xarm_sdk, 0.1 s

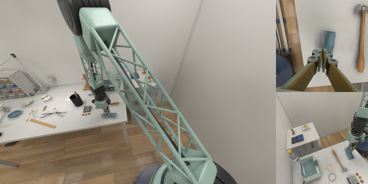R 641 386 56, 4 -1 -100, 98 -20 4, 1. Camera 62 195 829, 73 -14 -67, -19 -98 0
arm.set_servo_cartesian([640.7, 386.3, 56.3, 177.5, 0.1, 78.3])
arm.set_gripper_position(7)

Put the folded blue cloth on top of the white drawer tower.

arm.set_servo_cartesian([644.2, 378.3, 88.4, 179.5, 0.5, 86.1])
arm.set_gripper_position(0)
